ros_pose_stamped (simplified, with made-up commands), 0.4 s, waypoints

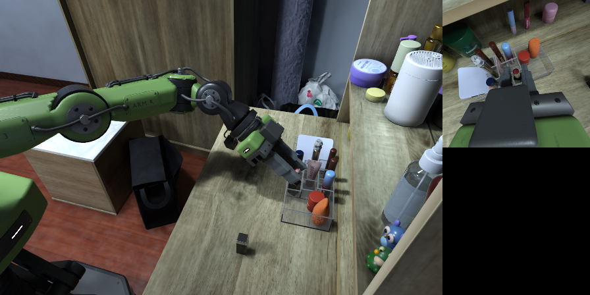R 610 352 65, 80 -17 -57, -21 -98 0, 24. Camera 602 -91 516, -24 70 -67, 96 29 -3
pose: {position: {x: 0.6104, y: 0.3523, z: 0.0647}, orientation: {x: 0.881, y: -0.094, z: 0.461, w: 0.050}}
gripper: {position: 0.0238}

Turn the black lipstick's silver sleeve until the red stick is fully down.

pose: {position: {x: 0.6131, y: 0.3494, z: 0.0641}, orientation: {x: 0.885, y: -0.064, z: 0.459, w: 0.032}}
